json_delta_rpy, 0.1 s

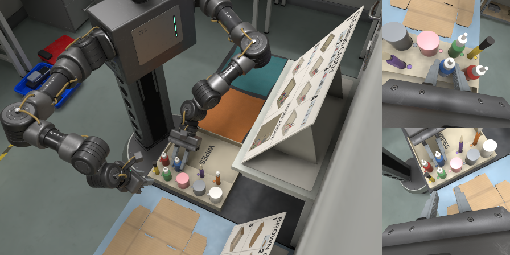R 501 -360 175, -7 56 -83, 99 13 0, 36. L 469 -214 61, 26 -65 -71, -92 -38 1, 29. Base. Camera 1125 -572 1253, -50 34 -80, 64 77 -8

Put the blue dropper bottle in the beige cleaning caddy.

{"left": {"position": {"x": 0.1, "y": -0.4, "z": -0.5}, "rotation": {"roll": 0.3, "pitch": -0.3, "yaw": 0.0}, "grip": 0.40}}
